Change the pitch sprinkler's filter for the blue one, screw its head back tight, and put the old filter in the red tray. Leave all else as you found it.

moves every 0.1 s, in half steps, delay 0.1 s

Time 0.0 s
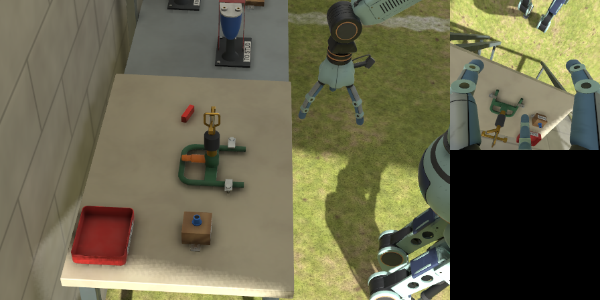C543 R569796614500600500485500401142t500418647i571541647m429541647e646691616

hold
B505502500
B517507500
B531512499
B543517499
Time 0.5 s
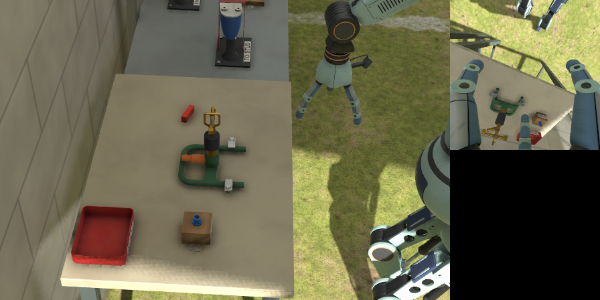C543 R563795612499600500485500401142t500418647i571541647m429541647e639691614

B546518499
B542516499
B530512499
B514506500
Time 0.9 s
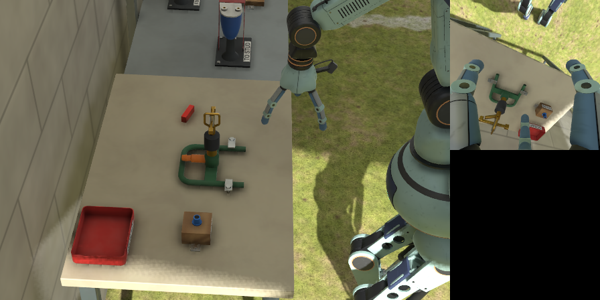C543 R542796608500600500485500401142t500418647i571541647m429541647e620691610

hold
hold
hold
hold
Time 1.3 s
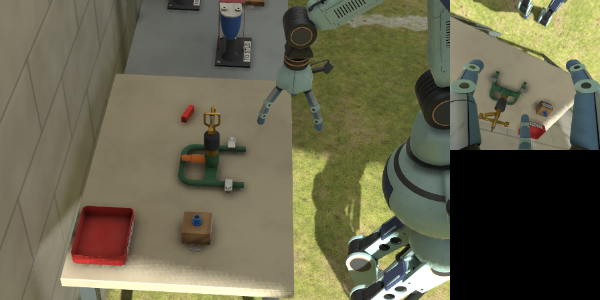C543 R543796608500600500485500401142t500418647i571541647m429541647e620691610

hold
hold
hold
R493500502500522500500t500509500i492495500m508495500
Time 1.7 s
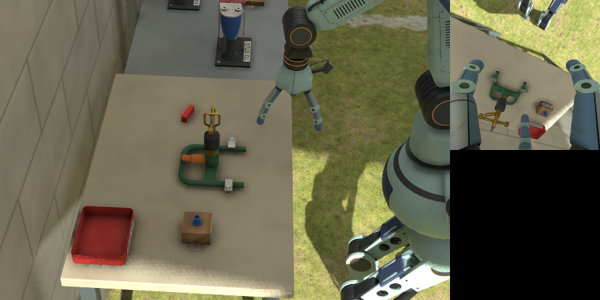C543 R543796608500600500485500401142t500418647i571541647m429541647e619691610

R485500501500548500500t500512500i490494500m510494500
R475500504498574499500t500511500i491495500m509495500
R464500506500596500500t500508499i491495499m509495499
R455500507501606498500t500506500i491495500m509495500
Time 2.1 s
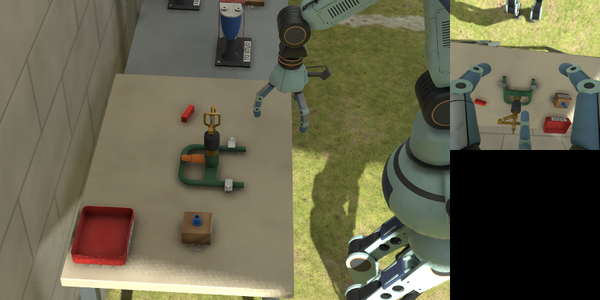C543 R538796609500600500437500422120t500432647i559534647m441534647e615692610

R450502508500606500500t500505500i491495500m509495500
R446502508500604500500t500506500i490494500m510494500
R443500509500608500500t500507500i490494500m510494500
R441500511500608500500t500508500i490494500m510494500
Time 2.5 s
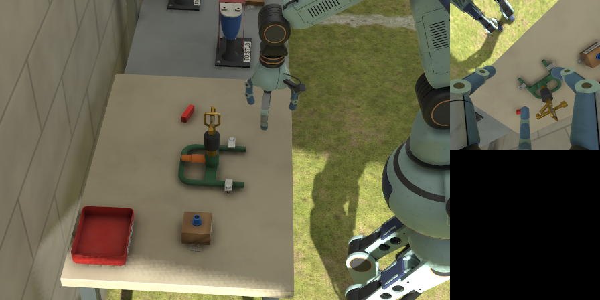C543 R528796610501600500402500481099t500439647i548528647m452528647e607694610

R439502510502606501500t500508500i490494500m510494500
R437502509502606501500t500508500i491495500m509495500
R437502509500606500500t500508500i496498500m504498500
R439502510500608500500t500509500i497498500m503498500
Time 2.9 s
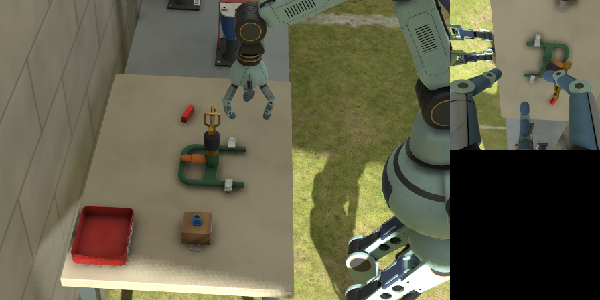C543 R512796613501600500425501566074t500450647i537521647m463521647e592701611

R443502509501606503500t500502500i496498499m504498499
R446500508501608503500t500509498i485491496m515492496
R449500507500606500500t500505500i499500500m501500500
R452502508500606500500t500505500
